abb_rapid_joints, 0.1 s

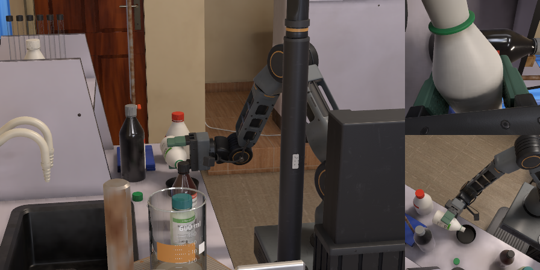R joints -32 30 122 120 73 -73, 389 387 80, 4 100 -4, -13 4 99, 57. Torso joints 447. Camera -1371 528 721, 94 -12 -32, -13 -99 -1
MoveAbsJ [-31.7,29.6,121.9,119.7,72.7,-72.9], vmax, fine, tool0;
g_MoveTo 56.9;
Set_torso [446.7];

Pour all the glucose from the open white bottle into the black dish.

MoveAbsJ [-32.2,28.6,122.5,120.0,72.4,-84.7], vmax, fine, tool0;
g_MoveTo 47.1;
